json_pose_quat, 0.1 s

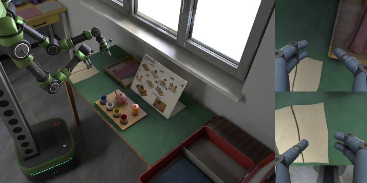R 514 77 130, 16 16 -97, 18 -97 -13, 52, tips 0 -35 145, 12 34 146, -12 34 147. L 698 122 133, 16 23 -96, 31 -93 -17, 52, tips 0 35 145, 12 -34 147, -12 -34 147. Base. Camera 153 -1518 1338, 33 65 -69, 89 -45 0
{"right": {"position": [0.514, 0.077, 0.130], "rotation": [0.073, -0.990, -0.087, -0.086], "gripper": 0.052, "thumb": [0.000, -0.035, 0.145], "index": [0.012, 0.034, 0.146], "middle": [-0.012, 0.034, 0.147]}, "left": {"position": [0.698, 0.122, 0.133], "rotation": [0.100, -0.979, -0.150, -0.099], "gripper": 0.052, "thumb": [0.000, 0.035, 0.145], "index": [0.012, -0.034, 0.147], "middle": [-0.012, -0.034, 0.147]}, "base": [0.000, 0.000, 0.000]}

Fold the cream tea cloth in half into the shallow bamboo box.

{"right": {"thumb": [0.000, -0.035, 0.146], "index": [0.012, 0.033, 0.146]}, "base": [-0.043, 0.021, 0.000]}
